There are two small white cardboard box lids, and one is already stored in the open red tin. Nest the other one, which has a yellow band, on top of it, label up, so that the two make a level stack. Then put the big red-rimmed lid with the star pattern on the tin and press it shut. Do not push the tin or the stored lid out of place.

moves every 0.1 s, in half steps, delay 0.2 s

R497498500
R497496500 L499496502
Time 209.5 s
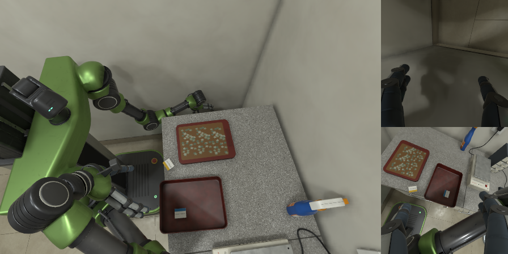C563 R457641272557582501543472414126t500425646i512574647m488574647e481649217 L514812443543588522411545493126t500575645i512426647m488426647e428764397

R497490500e505494504 L499490502e502492501
R497482500e505486504 L497480500e500482500
R497472500e505474504 L498472499e500470500
R497462500e505464504 L498462499e500460500
R497454500e505456504 L500454500e502452501
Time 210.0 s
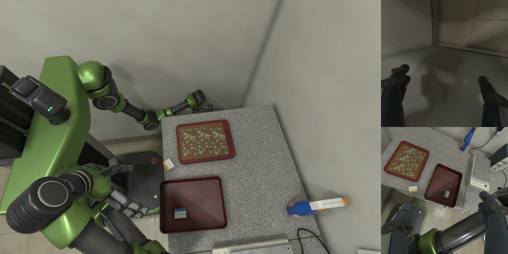C563 R458640272557582501543472414126t500425646i512574647m488574647e481648218 L514811443543588522411545493126t500575645i512426647m488426647e428763397

R497444500e503448505 L499444502e502448501
R497436500e502442507 L499436502e502446501
R497436500e502442507 L497436500e502446501
R497438500e503444505 L500438500e502446501
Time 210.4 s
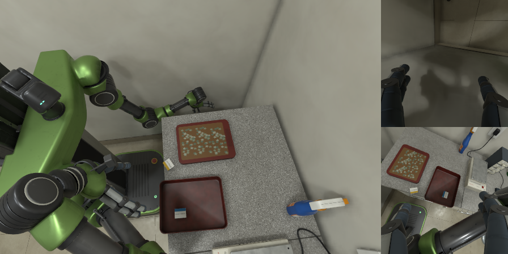C563 R458633272557582501543472414126t500425646i512574647m488574647e481640218 L514803443543588522411545493126t500575645i512426647m488426647e428756397

R497444500e503448505 L500444500e502448501
R497450500e505452504 L500448500e502448501
R497450500e505452504 L499450502e500448500
R496448502e505450504 L499448502e500448500
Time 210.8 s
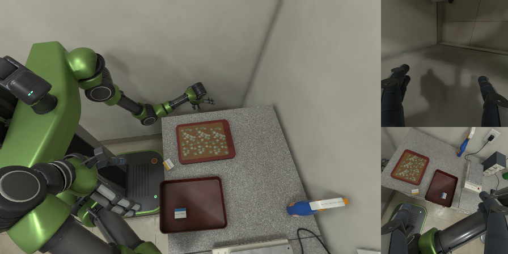C563 R458622272557582501543472414126t500425646i512574647m488574647e481630218 L514792443543588522411545493126t500575645i512426647m488426647e428746397

R496448502e505450504 L497448500e500448500
R497446500e505450504 L498446499e500448500
R497448500e505452504 L498448499e500448500
R497450500e505452504 L500450500e502448501
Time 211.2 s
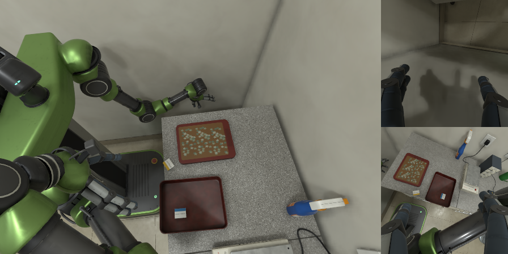C563 R458613272557582501543472414126t500425646i512574647m488574647e481621218 L514783443543588522411545493126t500575645i512426647m488426647e428738397

R497448500e505450504 L499448502e502448501
R497448500e505452504 L499448502e502448501
R497448500e505452504 L499448502e502448501
R497448500e505452504 L497448500e502448501
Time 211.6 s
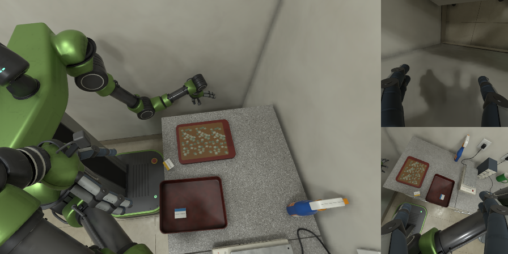C563 R458604272557582501543472414126t500425646i512574647m488574647e481612218 L514775442543588522411545493126t500575645i512426647m488426647e428729397

R497446500e505450504 L498446499e502448501
R497448500e505450504 L498448499e502448501
R496448502e505450504 L500448500e502448501
R496448502e505452504 L499448502e502448501
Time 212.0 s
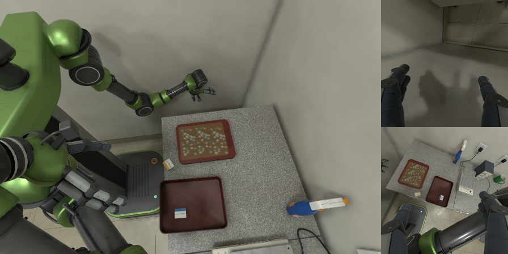C563 R458595272557582501543472414126t500425646i512574647m488574647e481603218 L514765443543588522411545493126t500575645i512426647m488426647e428720397

R497448500e505452504 L499448502e502448501
R497450500e505452504 L499450502e502448501
R497450500e505452504 L497448500e502448501
R497450500e505452504 L497448500e502448501
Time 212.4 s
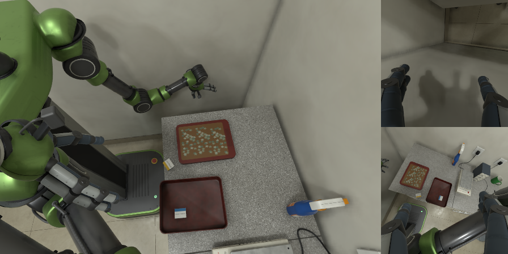C563 R458586272557582501543472414126t500425646i512574647m488574647e481594218 L514757443543588522411545493126t500575645i512426647m488426647e428711397

R497448500e505450504 L497448500e502448501
R497448500e505450504 L499448502e502448501
R497448500e505450504 L500448500e502448501
R496452502e505454504 L500452500e502448501
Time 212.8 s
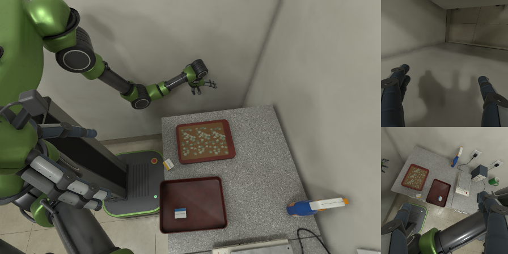C563 R458577272557582501543472414126t500425646i512574647m488574647e481585218 L514748443543588522411545493126t500575645i512426647m488426647e428702397

R496460502e507460504 L498460499e500448500
R497470500e507470504 L497470500e500460500
R497480500 L497480500e500474500
hold
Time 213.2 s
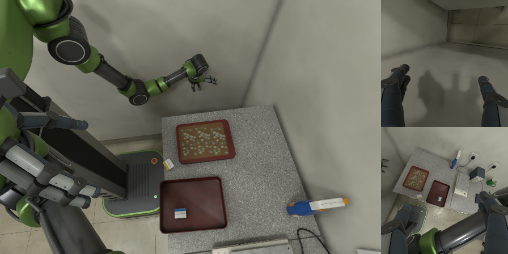C563 R458569272557582501543472414126t500425646i512574647m488574647e481577218 L515739443543588522411545493126t500575645i512426647m488426647e428693397

hold
hold
hold
hold
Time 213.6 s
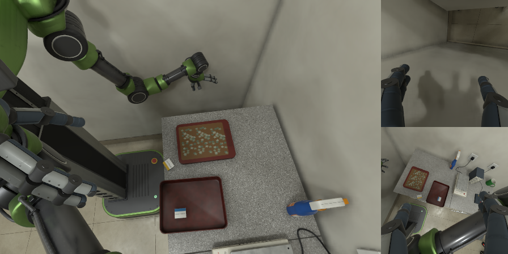C563 R458567272557582501543472414126t500425646i512574647m488574647e482574218 L514737443543588522411545493126t500575645i512426647m488426647e428689397

R496498499
hold
hold
hold
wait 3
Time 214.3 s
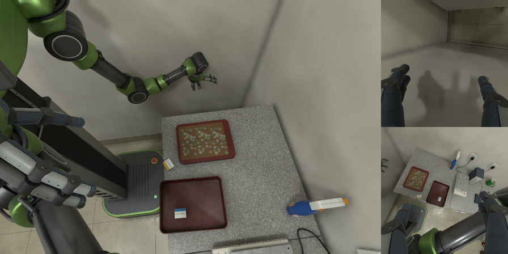C563 R458567272557582501543472414126t500425646i512574647m488574647e481574217 L514737443543588522411545493126t500575645i512426647m488426647e428689397

hold
R499498502t500506500i500494500m500494500 L497498495498500496500t500494500i500506500m500506500
R502498504503498500500t500512500i500488500m500488500 L496496486498500490500t500488500i500512500m500512500
R506500508507498501500t500511500i500489500m500489500 L493492471494498482500t500488500i500512500m500512500
R511500509510498500500t500511499i500490499m500490499 L492484457490496474500t500489500i500511500m500511500
R514500511513498500500t500511499i500489499m500489499 L485470436485494467500t500489500i500511500m500511500
R518500512514496499500t500511500i500489500m500489500 L481456419481492464500t500489500i500511500m500511500
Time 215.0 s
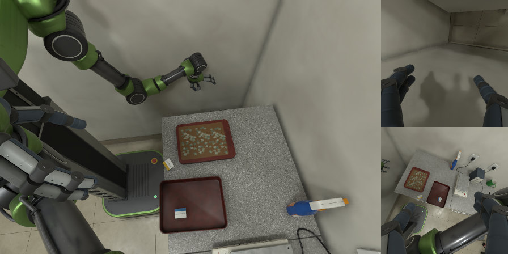C563 R458567273557582503543473414110t500436646i512563647m488563647e482575218 L514737440547586521413549492111t500565646i512437647m488437647e425691395

R521500515516496500500t500512500i500488500m500488500 L475440407476492463500t500489500i500511500m500511500
R523500516516494500500t500513500i500487500m500487500 L473430400472492464500t500489498i500511497m500511497
R522500518517496501500t500512500i500488500m500488500 L472422399471492466500t500489494i500511493m500511493
R522500518517496501500t500512500i500488500m500488500 L469418399469492469500t500488488i500512487m500512487
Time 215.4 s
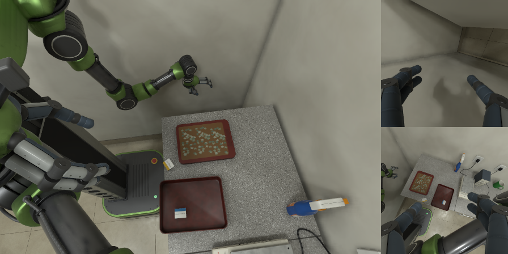C563 R462567275557582510545480413084t500449646i512550647m488550647e485580219 L512730427562577515425564483085t500551646i512450647m488450647e412694389

R522500518517496501500t500512500i500488500m500488500 L468414401469492472500t500488486i500512487m500512487
R523500516517496498500t500512500i500488500m500488500 L465412404469494475500t500495497i500501500m500501500
R522500518517496498500t500502500i500498500m500498500 L467412405468496476500t500492498i500505499m500505499
R522500518516496500500t500510498i500492499m500492499 L467414405467498481500t500498497i500501498m500501498
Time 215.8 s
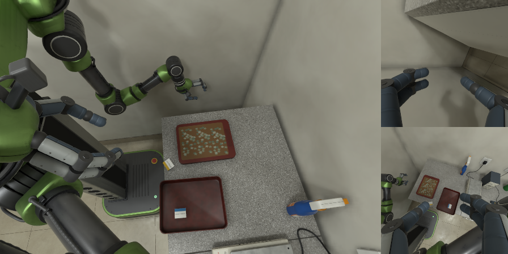C563 R466567278555581520547489413054t500464646i512535647m488535647e488587221 L507716409575565506440573467053t500536635i512466635m488466635e399695384

R522500518516494500500t500502500i500498500m500498500 L469422399467500486500t500494496i500505496m500505496
R523500519517496501500t500510498i500492499m500492499 L468432394468502492500t500490495i500508497m500508497
R523500519517496501500t500501500i500498500m500498500 L467448385467506499500t500501498i500500497m500500497
R523500519517496501500t500506499i500495499m500495499 L467462380468510505500i500499498m500499498
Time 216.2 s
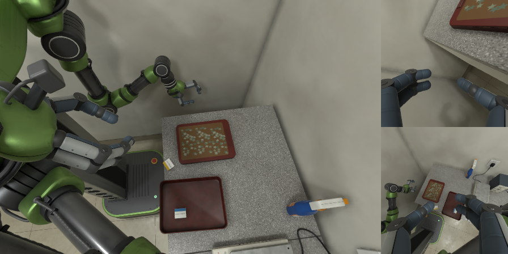C563 R471567281555578529550498413037t500473645i512527646m488527646e490593223 L502701392583556497450572452044t500530631i512469633m488469633e390695381

R522500518516496500500t500498501i500500501m500500501 L465476376468512510500
R523502519516496500500 L464488374470514514500
R523500519516496500500 L461496375471518520500
R523500519517496501500 L458504375473520524500
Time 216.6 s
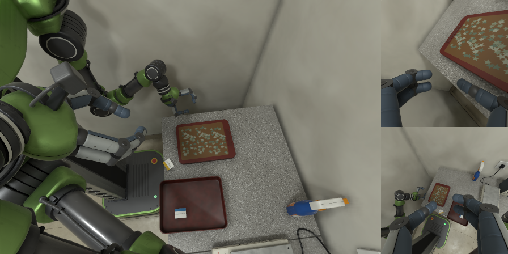C563 R475567284553575539552507415029t500477644i512524646m488524646e492600226 L496693371582555483447561441043t500530629i512471631m488471631e386695382

R523500519517496501500 L457512376474522528500
R523502519517496501500 L455520378476522529500
R523502519516496500500 L454528379479524532500
R523500519516496500500 L452536383481524533500
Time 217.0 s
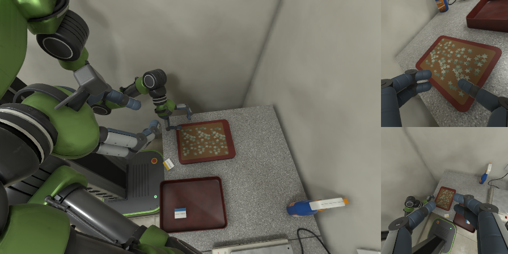C563 R480568288552571547554516417033t500475645i512525647m488525647e493607229 L489693349571561466434543439044t500531629i512470631m488470631e387695384

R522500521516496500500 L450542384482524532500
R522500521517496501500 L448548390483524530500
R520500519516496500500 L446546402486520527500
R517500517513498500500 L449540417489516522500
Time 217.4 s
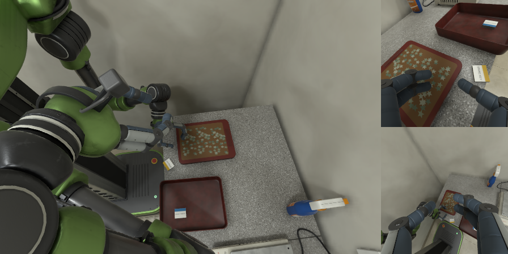C563 R485568291550567555556524420033t500475645i512525647m488525647e494615232 L481699327553568450420522445044t500531629i512470631m488470631e390695385

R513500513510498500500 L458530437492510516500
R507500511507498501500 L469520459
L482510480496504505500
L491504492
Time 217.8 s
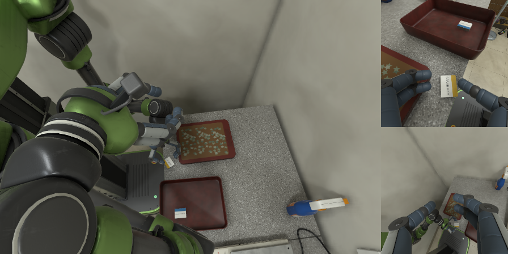C563 R488568294549562562557531424033t500474645i512525647m488525647e495620235 L472706311538571441413506452044t500531629i512470631m488470631e392695386

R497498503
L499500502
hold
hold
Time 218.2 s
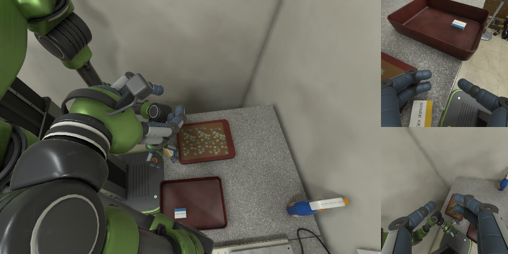C563 R489568294548561563557533425033t500474645i512525647m488525647e494622236 L470707308535571439412504453044t500531629i512470631m488470631e392695386

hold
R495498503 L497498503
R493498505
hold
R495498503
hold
